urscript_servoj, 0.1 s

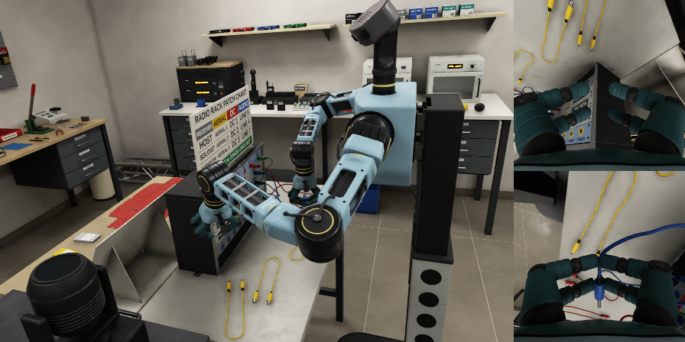R joints 77 36 -107 124 68 -77 74, 314 -79 930, -1 -1 -100, 94 33 -1, 0, tips 18 -7 107, 19 6 106, -19 12 108, -19 -12 107. L joints 16 65 -13 111 -102 82 68, 472 315 1037, 26 -29 -92, 74 67 0, 21, tips 19 18 109, 19 -19 109, -19 -19 109, -19 19 109. Torso joints 804. Base. Camera -21 1137 1607, 36 -85 -38, -93 -36 -8
servoj([1.3474, 0.6210, -1.8607, 2.1677, 1.1808, -1.3418, 1.2842]) # right
rq_move(255) # right
set_thumb([0.018, -0.007, 0.107]) # right
set_index([0.019, 0.006, 0.106]) # right
set_middle([-0.019, 0.012, 0.108]) # right
set_ring([-0.019, -0.012, 0.107]) # right
servoj([0.2861, 1.1380, -0.2285, 1.9444, -1.7854, 1.4231, 1.1878]) # left
rq_move(207) # left
set_thumb([0.019, 0.018, 0.109]) # left
set_index([0.019, -0.019, 0.109]) # left
set_middle([-0.019, -0.019, 0.109]) # left
set_ring([-0.019, 0.019, 0.109]) # left
set_torso([0.804])
set_base([0.000, 0.000, 0.0000])

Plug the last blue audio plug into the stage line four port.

servoj([1.4504, 0.6478, -1.8089, 2.2461, 1.2972, -1.3911, 1.2107]) # right
rq_move(254) # right
set_thumb([0.019, 0.004, 0.098]) # right
set_index([0.019, -0.010, 0.091]) # right
set_middle([-0.019, -0.006, 0.092]) # right
set_ring([-0.019, 0.005, 0.093]) # right
servoj([0.2862, 1.1389, -0.2274, 1.9453, -1.7842, 1.4240, 1.1884]) # left
